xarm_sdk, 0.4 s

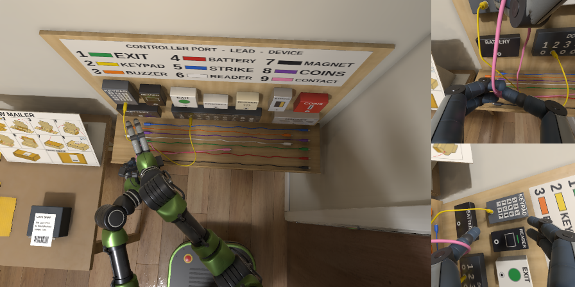R 627 240 326, 89 44 -15, 21 -10 97, 79, tips 0 -48 145, 12 48 147, -12 48 147. L 566 250 180, 87 12 -48, 4 -98 -17, 0, tips 0 6 126, 12 -5 128, -12 -13 131. Base. Camera 394 -37 1268, 22 3 -98, 5 -100 -2
right.set_servo_cartesian([626.6, 240.0, 325.7, 98.5, -10.3, 115.0])
right.set_gripper_position(535)
right.move_thumb(0.0, -48.4, 145.3)
right.move_index(11.5, 48.4, 146.5)
right.move_middle(-11.5, 47.7, 146.6)
left.set_servo_cartesian([565.6, 250.0, 180.3, -160.6, -59.3, -14.3])
left.set_gripper_position(0)
left.move_thumb(0.0, 6.3, 125.8)
left.move_index(11.5, -4.5, 127.9)
left.move_middle(-11.5, -12.7, 130.5)
base.move(0.0, 0.0, 0.0)

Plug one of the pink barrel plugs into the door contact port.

right.set_servo_cartesian([618.3, 199.2, 294.1, 114.4, -23.7, 102.1])
right.set_gripper_position(538)
right.move_thumb(0.0, -49.3, 145.3)
right.move_index(11.5, 48.3, 146.6)
right.move_middle(-11.5, 47.6, 146.9)
left.set_servo_cartesian([565.6, 249.9, 180.3, -160.6, -59.4, -14.3])
left.move_thumb(0.0, -3.7, 118.7)
left.move_index(11.5, 0.4, 123.9)
left.move_middle(-11.5, 0.5, 123.5)
base.move(-0.1, 0.0, 0.0)
